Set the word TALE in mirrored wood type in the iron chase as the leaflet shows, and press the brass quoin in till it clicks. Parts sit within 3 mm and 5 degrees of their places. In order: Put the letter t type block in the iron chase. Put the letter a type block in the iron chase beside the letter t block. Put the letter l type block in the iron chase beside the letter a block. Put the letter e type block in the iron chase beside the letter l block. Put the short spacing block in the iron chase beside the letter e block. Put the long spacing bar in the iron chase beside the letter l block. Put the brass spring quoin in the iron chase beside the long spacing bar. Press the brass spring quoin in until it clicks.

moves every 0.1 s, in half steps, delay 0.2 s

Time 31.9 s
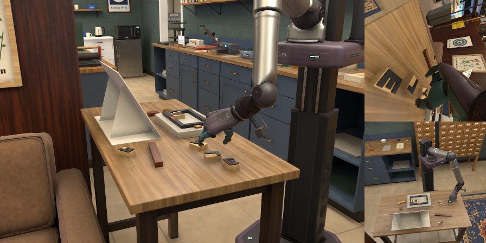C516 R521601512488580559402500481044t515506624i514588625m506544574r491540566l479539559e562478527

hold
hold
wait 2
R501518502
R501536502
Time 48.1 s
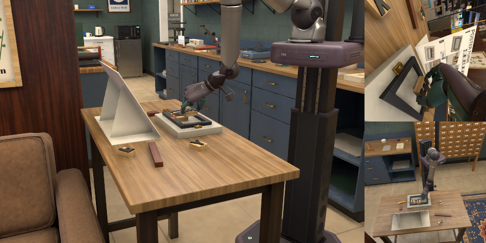C516 R504596593477579557408500462032t515514625i515576626m506544570r491541562l479539556e541466564

Rt500502500r499500502
Rt500504500i500496500
Rt500509499i501492499m500500499r500500499
Rt500514498i501487498m500500497r500500497l501500498
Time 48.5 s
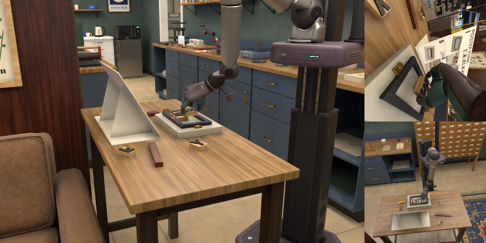C516 R504596593477579557408500462031t515514625i515576625m506544572r490541564l478540557e541466564

R502502501t500512498i501489498
R502514501496500499500t500508499i500492499m500500497r500500497l501501498
R499530502492502498500t500506499i500493499m500500497r500500497l500500498e481522523
R499538502t500504500i500495500r500501498l500501498e479530523
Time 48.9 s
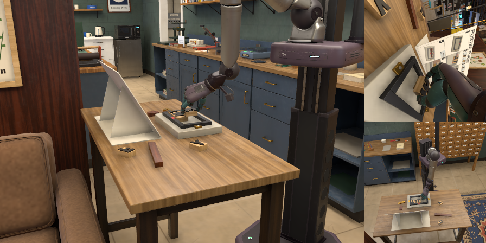C516 R504597593477580556408500462030t515515624i515576625m506544568r490541561l479540555e540466564

R499538504494500498500t500504500i501496500l500500499e480534517
R499530504t500503500i501497500m500500502r500501501l500500501e486528506
R498520508m500500503r500500502l500499502e488520505
R497510510t500503500i500498500m500500503r500500503l501499502e492512506
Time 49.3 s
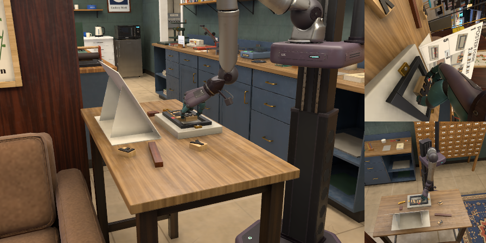C516 R504603593478582554407500462031t515514625i515576626m506544567r490541559l478540554e537472567

R500506508t500502500e496506507
Rt500501500i500499500m500500499r500500499l500500499
Rt500499500i500501500m500500498
R504498501499500502500t500497500i500503500
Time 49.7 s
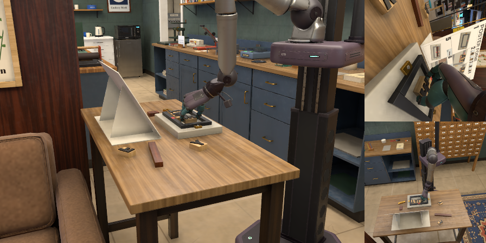C516 R504604594478582553407500462032t515513625i515577626m506544569r490541562l479540556e536473568

R504498499498500506500t500495500i500505500
R507496498497500512500i500506500m500500503r500500502l500500502
R507494496493500517500t500499500m500500505r500499504
R507492496491500522500m500500505r500499504
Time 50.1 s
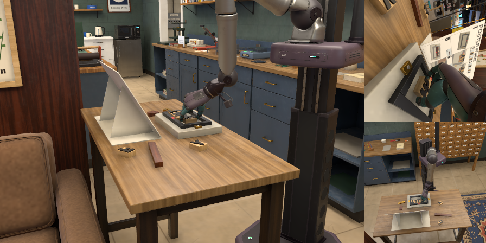C516 R504604594476581553408497462038t515509625i515581626m506544568r490541561l478540555e536474568

R504490495489500524500m500500503l500500502
R492492491492500521500m500500502r500500502
R480494490494500513500
R474498490l501500501
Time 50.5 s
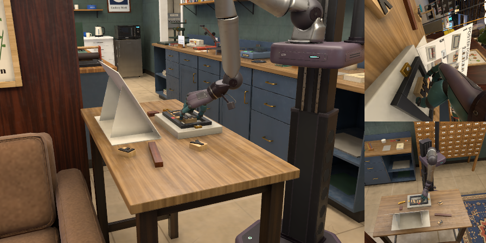C516 R503602593466580548409483463039t515510625i515584626m506543574r490540565l478540558e535477568

R473498492l501500501
R479498494
R484498497l500500501
hold
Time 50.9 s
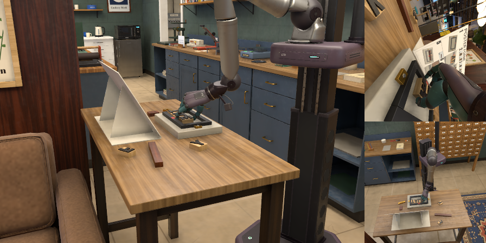C516 R499602591464580548409482463039t515510625i515584626m506543574r490540566l479540559e535478568

hold
Rt500501500
R502500501
Rt500502500
hold
R504498501
R511494505t500503500
R515482506t501498500i500504500
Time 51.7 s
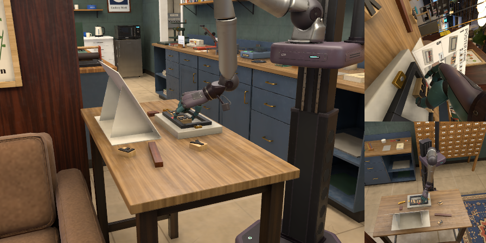C516 R498602591464580548409482463040t515509625i515584626m506543574r490540566l478540559e535477568

R515464506
R500452521501500498500t500496500
R478448548503500497500e511444534
R448458583506502493500e504452557
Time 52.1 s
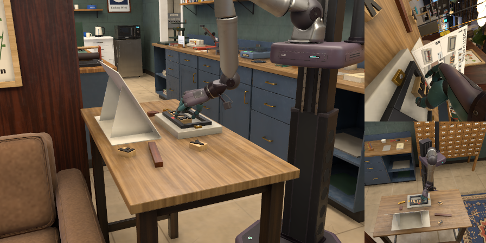C516 R500599592464580548409482463042t515508625i515587626m506543574r490540566l478540559e536473569

R424470615509502492500
R410482636509500490500
R402490648509500490500
R401498652509500490500
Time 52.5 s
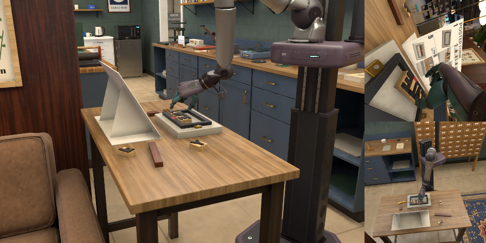C516 R492593605467580551408486463044t515507625i515587626m506543574r490540566l478540559e536467579

R401506652512500489500
R407516644512500489500
R416524629511500491500
R433532605508500494500e485554571
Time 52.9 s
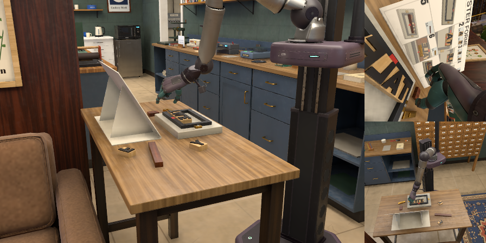C516 R473594632473578556408495462044t515507625i515587626m506543574r490540566l478540559e533470592

R452538578e488554561
R471534548502500499500
R487526523
R496516507
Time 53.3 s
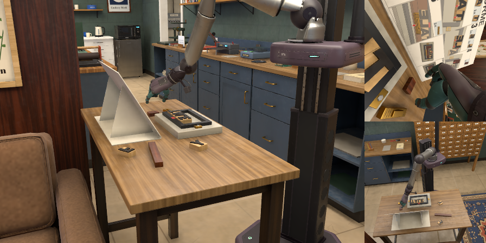C516 R464599646476577559407500462044t515507625i515587626m506543574r490540566l478540559e531479603

hold
hold
hold
hold
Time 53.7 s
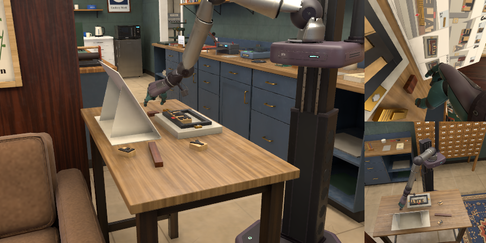C516 R463602648476577559407500462044t515507625i515587626m506543574r490540566l478540559e530482604

hold
hold
R504496499
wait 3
R499516502500502500500
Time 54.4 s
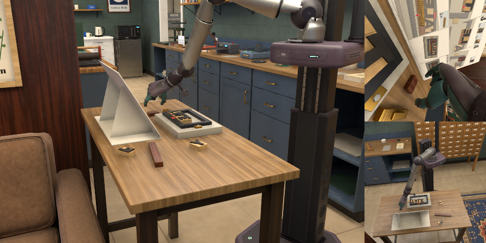C516 R463601648476577559408500462044t515507625i515587626m506543574r490540566l478540559e531481604

R496534505500504500500
R496550505
R497552503t500505500i500496500
R502542501t500502500i500499500
R502526501t501510500i501491500m500500499r500500499l500500499
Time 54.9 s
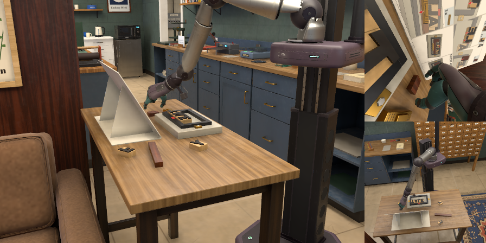C516 R462608649477577559407500464043t515507625i515587626m506543574r490540566l478540559e529488603

R502512501t500503500i500497500m500500501r500500501l500499500
Rt500503500i500496500
Rt500502500i500496500m500500501r500500501
hold
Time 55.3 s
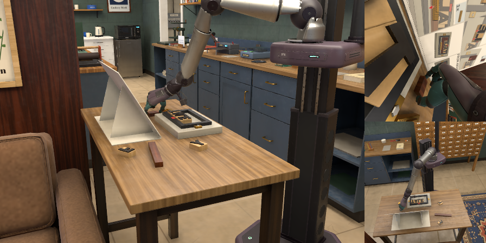C516 R462612649477577559407500464034t515514625i515581626m506543574r490540566l478539559e529491603

Rt500503499i500496499
Rt500513498i501487498m500500497r500500498l501501498
R504494499t501522496i502479496r500500497
R504486499m500500497l501501497
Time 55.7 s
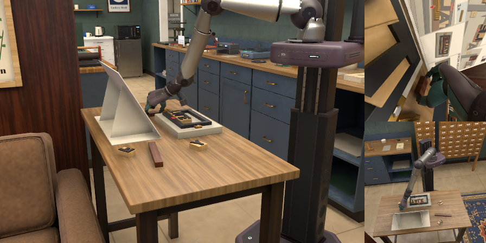C516 R462612649477577559407500464031t515515624i515578625m506543575r490540566l478539559e529492603

R506470495t501519497i502482497m500500497r500500497
R512452489t501514498i501487498m500500497r500500497l500500498
R524436469t501510499i501490499m500500497r500500497l500500498
R541424445t500507499i500493499m500500497r500500497l500500498
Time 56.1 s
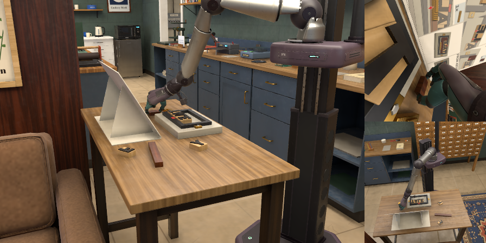C516 R462609648477577559407500464029t515516624i515576625m506544570r490540563l479540556e529488602

R560426418t500506499i500494499m500500497r500500497l500501498
R577436395t500504500i500496500m500501498r499501498
R590452381t500504500m500501500r499502500e527430402
R596464374t500503500i500497500m500500502r500501502l500500502
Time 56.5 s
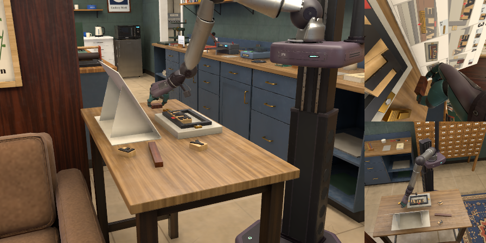C516 R469598639477577559407500463030t515515624i515577625m506544567r491540559l479540554e532475592

R596474372500498500500m500499503r500500503l500499502
R597482370t500503500i500497500m500499503l501499503
R599490371t500502500m500500503r500500502
R599496369i500498500r500500502
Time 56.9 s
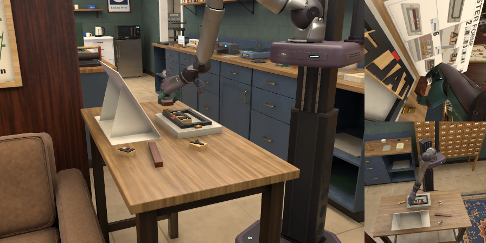C516 R483592619476577559407500463031t515515625i515578626m506544569r490541561l478540555e537467576

R595504376m500500502l500500501
R586508386e543500404
R571512406r500500501l500500501
R555516427m500500501
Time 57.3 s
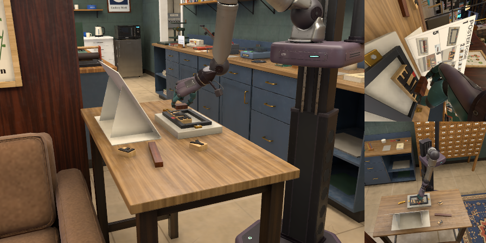C516 R500592595476577559407499462031t515515625i514578626m506543572r490541563l479540557e543465558

R538518451
R523516473t500502500r500500501
R512512489
hold
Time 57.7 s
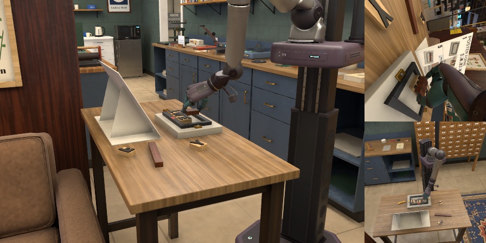C516 R508595585476577559407500462031t515515625i514578626m506543572r490541564l479540558e547467550

Rl500499501
hold
hold
hold
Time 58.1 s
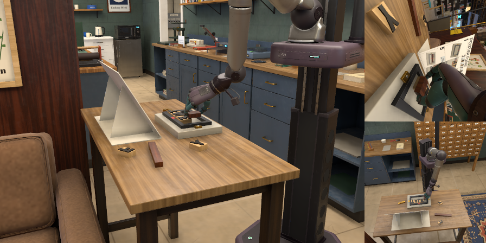C516 R508596585476577559407500462031t515514625i514578626m506543572r490541565l478539559e547468549

hold
R499498504
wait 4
R499512502500498500500
R498524501
R498526501
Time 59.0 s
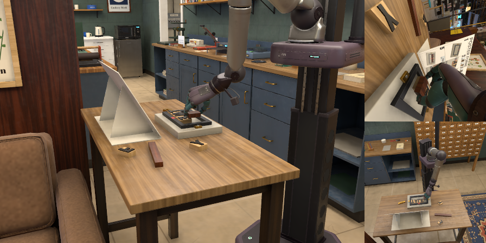C516 R508596585476577559407500462031t515514625i514578626m506543572r490541565l478539559e547468549

R497520503499500498500
R498512506
R499508512
R499512510500500500500
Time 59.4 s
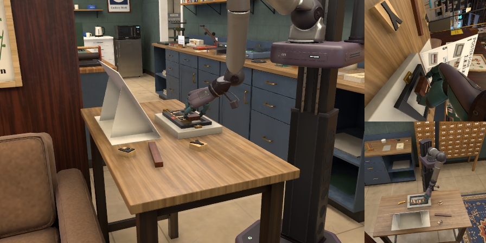C516 R507599585476577559408500462031t515514625i514578626m506543572r490541565l478539559e545472549

R500518506
R501522502
R500522500t500501500i501499500
Ri500499500
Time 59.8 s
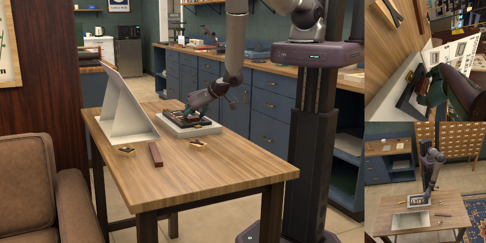C516 R507602586476578559408501462031t515514625i514578626m506543572r490541565l478539559e544474550

Rt500499500i500501500
R502500501499500504500t500497500i500503500
R504498501498500506500t500494500i500506500
R506496500495500511500t500495500m500500501
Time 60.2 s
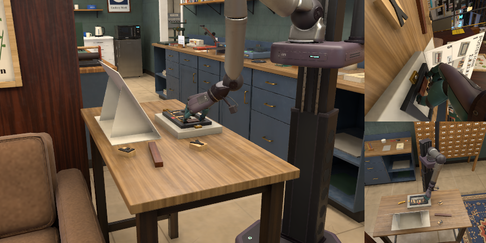C516 R507604586476577559408500462032t515514625i515578626m506543572r490541565l478539559e543476549

R507494498493500517500t500498500r500500501l500500501
R507492496491500522500t500501500m500500501
R503492497491500524500m500500501
R492492493492500521500i500499500e490518505
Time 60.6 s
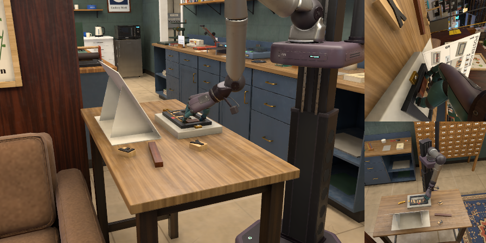C516 R507604586471577557408493462040t515509625i515584626m506543573r490541565l478539559e543479549

R479494492e494510507
R471496491
R471498491
R479500494
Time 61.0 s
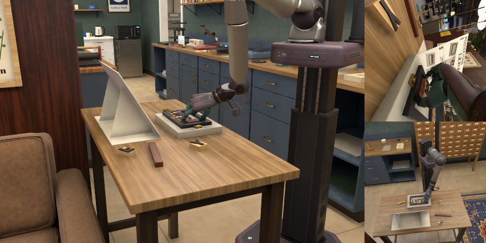C516 R505603584463576553409482463038t515510625i515583626m506543574r490541566l478539560e542481550

R485500495
R492500500
hold
hold
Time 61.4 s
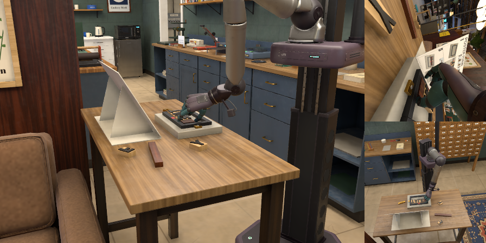C516 R502603583463576553409482463039t515510625i515583626m506543574r490541566l478539560e542481550

hold
R505494504
R513488506t500502499
R515472506
R512458501501500498500t500505500i500496500
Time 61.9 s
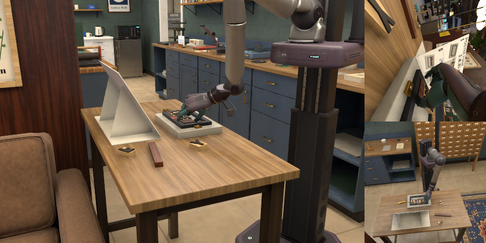C516 R502602583463576553409482463039t515510625i515583626m506543574r490541566l478539560e542480550

R496452478499500498500t500505500i500492499
R477454450499502496500t500505500i500496499
R458464415498506493500t500504500i501496500
R444474385497508489500t500503500i500498500
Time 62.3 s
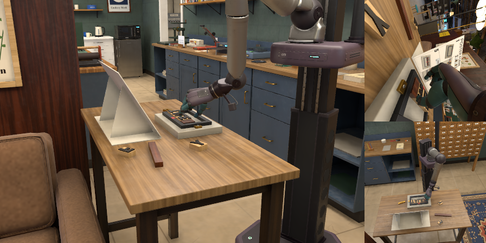C516 R502595581464577553409483463030t515515624i515577625m506543574r490541566l478539560e545472549

R439484369494510486500t500501500e542468464
R435490362492510485500t501510499i501489498m500500498r500500499l501501499e535484465
R435494362492510485500t500504500i500495500m500501500r500499500l501500500e527500466
R435500362492510485500t500512498i501488498m500500498r500500498l501500498e515516469
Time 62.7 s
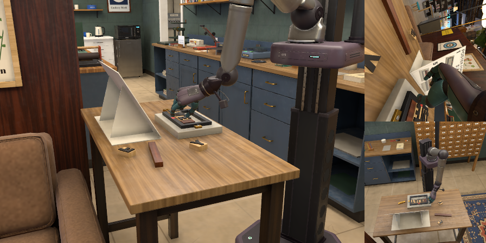C516 R492592562472580553406489468024t515519624i515573625m506543574r490541566l478539559e552467544

R435506362492510485500t499496501i499506501m500500501r500500501l500500501e497532480
R436512364492512485500m500500501
R441518376491510487500l500500501
R448526395493510488500t500497500
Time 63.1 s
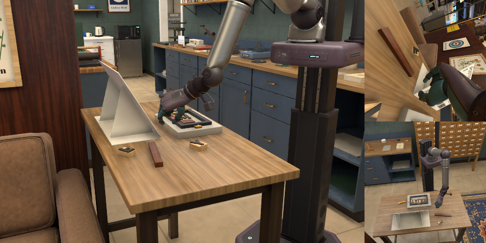C516 R482593539482584551404495474021t515522624i515572625m506543573r490540566l479539559e553470540

R461532422494506492500
R474534446497504495500
R487528473
R496520486498500499500
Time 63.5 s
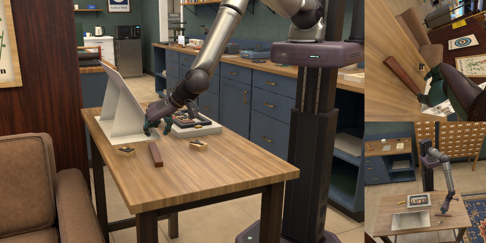C516 R474598524489586550402500479026t515519624i515575625m506544574r490540566l479539560e548481541

hold
hold
hold
hold
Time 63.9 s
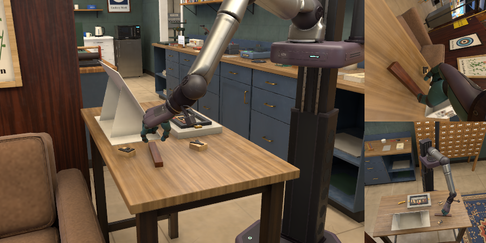C516 R474601522490587549402500479026t515519624i515575625m506544574r490540566l479539560e547484540

R502518501
R502536501
R502552501
R500554500t500506500i500494500
R502542501i500489500
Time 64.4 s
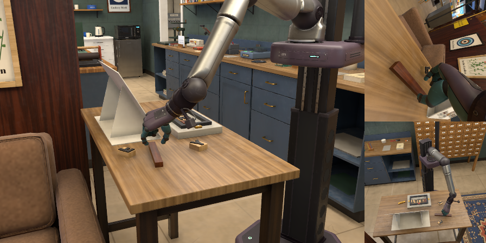C516 R474605522490587549402500479026t515519624i515575625m506544574r490540566l479539560e546488540

R502528501i500495500
Rt500504500i500494500
Rt500504500
Rt500504500
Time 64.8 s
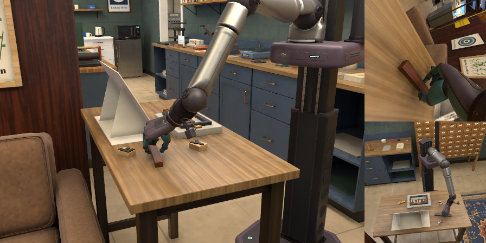C516 R474611522490587549402500479015t515525624i515567626m506544574r490540566l479539560e546493539

Ri500495499
Rt501510497i502488496m500500498r500500498l500500498
R501498502500502500500t502517495i503481494m500500497r500500497
Rt501515495i502485495m500500497l501500497
Rt501515496m500500497r500500497
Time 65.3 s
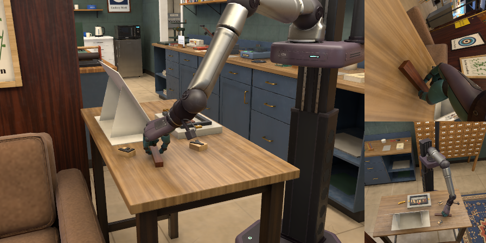C516 R474611522490587549402500479011t515527624i515563625m506544573r490540565l479539559e546494539

Rt501514496m500500497r500500497l501501497
R502494501m500500497
R502486501i502487496m500500497r500500497l500500498
R505470504t501513496m500500497l500500498
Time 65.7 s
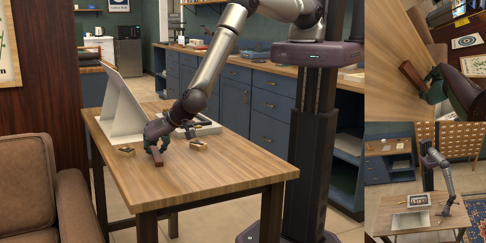C516 R474611522490587549402500480011t515528624i515563625m506544569r490540561l479540555e546494539

R510448507t501512497i502488497m500500497r500500497l500500498
R520428525500498500500m500500497l500501498e518420501
R535414550500496500500t501513497i502488496m500500497r499501498e525396505
R550414584502494501500t501511497i502489496m500501498l500501499
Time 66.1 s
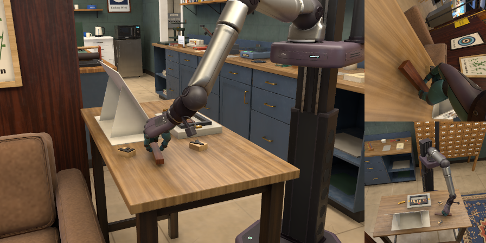C516 R475605523490587549402500479011t515528624i515563625m507544565r491540558l479540553e547487539

R562424614502492501500t501509498i501491497l500501499
R570440636502492501500t501508498i501492498r500501499
R573458649502490501500t501513497i501488497
R571472656502490499500t501514496i502487496r500502499e508434544
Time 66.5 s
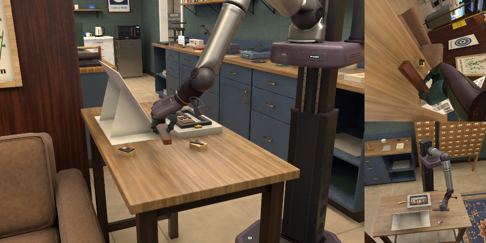C516 R483592538487586549403499475012t515528624i515563625m507545563r490541557l478541551e553468541

R567482662504490499500i502486496e485448566
R564490665502492499500t501512497i502488496e466460588
R561496662502490499500t501510498i502489497e455474602
R559504661502490501500t500509498i501490497e451486611
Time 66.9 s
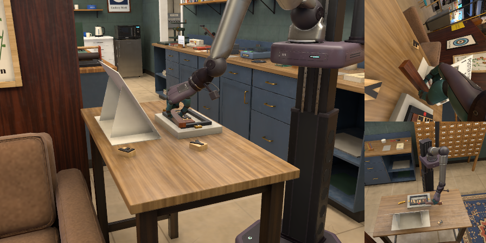C516 R493588560484585550404500470011t515528624i515563625m507545563r490543556l478541551e552458550

R557510661502490501500i501491498e446500618
R550516655502490501500t500508498e449512616
R543520642i501492498e453522611
R534526618500494500500t501506499i501493498
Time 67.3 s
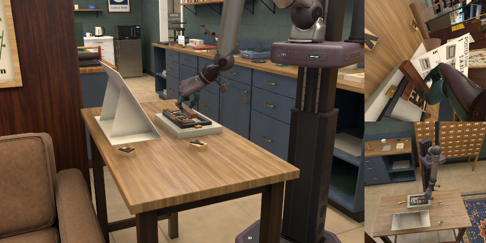C516 R503589590481584550406500465012t515528624i515563626m507545563r490543556l478541551e544457569

R523530590500496500500t501505499i501495499m500500502r500500501l500500501
R513528560t500504499i500496499m500499503r500499503l500499502
R507522533t500503499m500499504r500499504l501499503
R504512516i501497499m500499504l501499503
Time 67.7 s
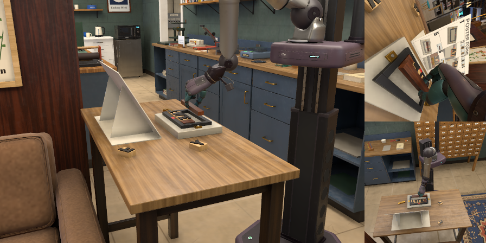C516 R507593605480584550407500462012t515527624i515564626m507545564r490543557l478541552e538462582

Rt500504499i501496499r500499503
Rt500508498i501493498r500499501
Rt500512498i501488497m500501499r500500499l500500499
Rt501516496i502484495m500501498r500500497l500501498
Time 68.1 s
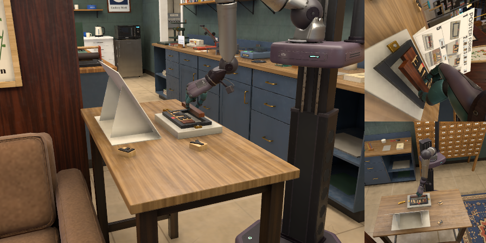C516 R507596608480584550408500462012t515527624i516564626m507543568r490541561l479540555e537464584

Rm500500497
Rt501512497i502487496m500500497r500501497l500501498
Rt501509498i502491497l500501498
Rt501507498i501493498m500501498
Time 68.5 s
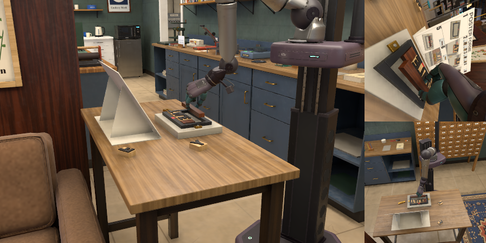C516 R507596608480584550407500462011t515528624i515563625m507544565r490541558l478541553e537464584

Rt501505499i501495499m500501500
Rt500504499i500495499m500500502r500500501l501499501
Rt500506499i500494499r500500502l501499502
hold
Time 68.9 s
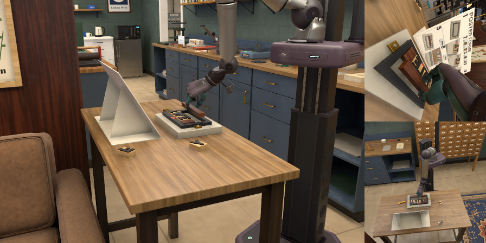C516 R507596608480584550407500462012t515527624i515564626m507545564r490542557l478542551e537464584

Rt500505499
Rt500503499i501495498m500500502r500499501l500499501
R504500501t500502500i501497499m500500503r500499502l500499502
R504510499500498500500m499499503r500499503
